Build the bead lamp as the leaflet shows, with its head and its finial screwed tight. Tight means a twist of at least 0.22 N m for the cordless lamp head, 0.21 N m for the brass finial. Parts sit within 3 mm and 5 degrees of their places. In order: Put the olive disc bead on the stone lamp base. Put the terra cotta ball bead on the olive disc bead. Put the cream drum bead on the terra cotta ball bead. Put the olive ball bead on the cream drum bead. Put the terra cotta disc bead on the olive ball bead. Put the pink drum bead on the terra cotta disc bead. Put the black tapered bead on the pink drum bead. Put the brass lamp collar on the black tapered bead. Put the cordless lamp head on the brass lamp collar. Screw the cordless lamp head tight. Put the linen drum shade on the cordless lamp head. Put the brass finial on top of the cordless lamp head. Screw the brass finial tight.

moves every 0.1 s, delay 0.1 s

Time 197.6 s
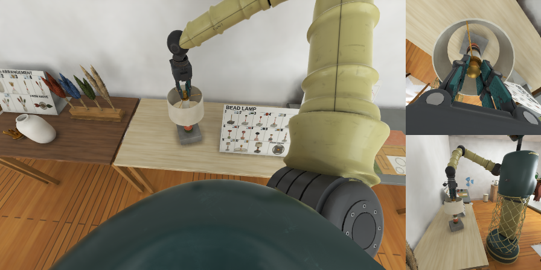C555 R476636413499600500597501525025e575517380 E470555

R500500498500554499500
R500500498500554499500
R500500498500553499500
R500500498500553499500
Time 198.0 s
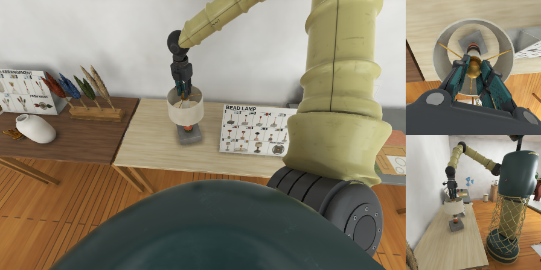C555 R476636413499600500585501447025e568509377 E470555

R500500498500554499500
R500499498500554499500
R500499498500554499500
R500499498500554499500
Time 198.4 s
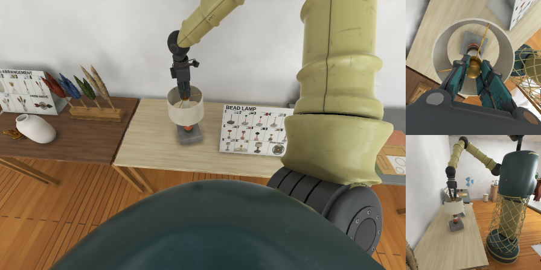C555 R476636413499600500520500402025e559500373 E470555

R500499498500546499500
R500499498500524499500
R500499499500507499500
hold
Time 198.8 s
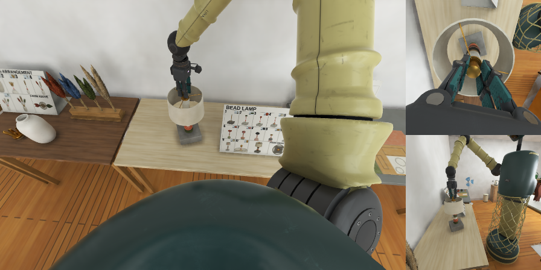C555 R476636413500600500468500405025e550493369 E470555

hold
R500499499500488500514e494496498
R500499498500475500500e499499500
R500499499500462500500
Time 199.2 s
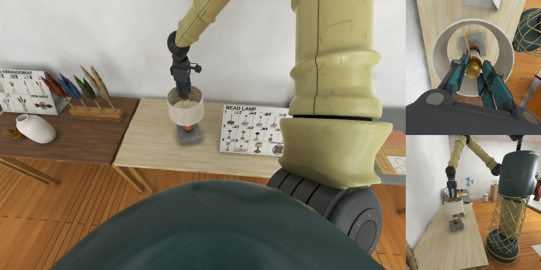C555 R476636413500600500479500402038e548493368 E470555

R500500500499452500500
R501501501499447500500
R500501500500446500500
R498500499500446500500
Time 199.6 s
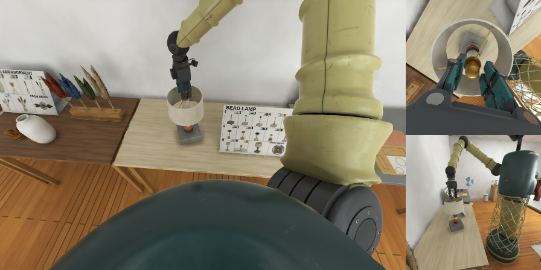C555 R476636412500600500549500413039e557499373 E470555

R498499498500446500500
R499500499500447501500
R501501500500447501500
R501500500500446500500
